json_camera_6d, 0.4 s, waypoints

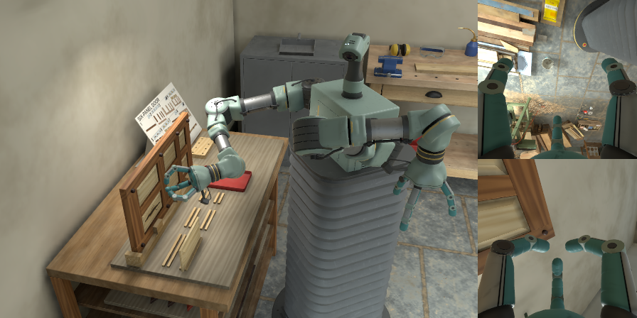R -237 98 1506, -91 30 -27, 21 -22 -95, 28, tips 0 -22 133, 19 11 132, -19 11 132. L 445 124 1150, 3 84 53, -35 -49 80, 142, tips 0 82 147, 71 -41 147, -71 -41 147. Base. Camera 2012, -3 -85 -53
{"right": {"position": [-0.237, 0.098, 1.506], "rotation": [0.349, 0.927, -0.136, 0.213, -0.220, -0.952], "gripper": 0.028, "thumb": [0.000, -0.022, 0.133], "index": [0.019, 0.011, 0.132], "middle": [-0.019, 0.011, 0.132]}, "left": {"position": [0.445, 0.124, 1.150], "rotation": [-0.938, 0.207, -0.279, -0.346, -0.494, 0.798], "gripper": 0.142, "thumb": [0.000, 0.082, 0.147], "index": [0.071, -0.041, 0.147], "middle": [-0.071, -0.041, 0.147]}, "base": [0.000, 0.000, 0.000]}

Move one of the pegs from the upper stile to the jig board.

{"right": {"position": [-0.246, 0.091, 1.492], "rotation": [0.074, 0.997, -0.031, -0.037, -0.028, -0.999], "gripper": 0.029, "thumb": [0.000, -0.022, 0.133], "index": [0.019, 0.011, 0.133], "middle": [-0.019, 0.011, 0.133]}, "left": {"position": [0.445, 0.124, 1.150], "rotation": [-0.938, 0.206, -0.279, -0.346, -0.493, 0.798], "gripper": 0.142, "thumb": [0.000, 0.082, 0.147], "index": [0.071, -0.041, 0.147], "middle": [-0.071, -0.041, 0.147]}, "base": [0.000, 0.000, 0.000]}
